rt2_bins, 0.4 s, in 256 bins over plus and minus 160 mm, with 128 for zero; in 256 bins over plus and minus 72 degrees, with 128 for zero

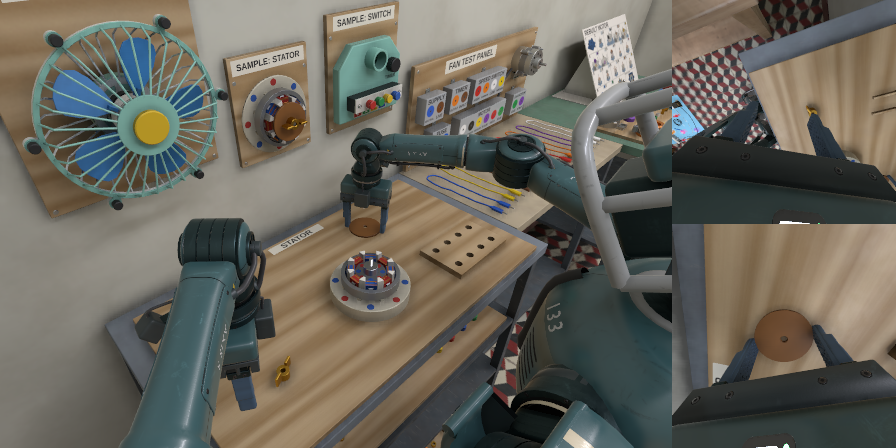R 622 -148 24, 0 0 -100, -87 -50 0, 76. L 371 329 158, 0 0 -100, 87 -50 0, 70. Base. Camera 39 463 642, 60 -54 -59, -67 -74 -1

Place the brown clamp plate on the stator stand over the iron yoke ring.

0 127 129 147 128 128 128 101 128 128 128 128 128 128 92 128 128 128
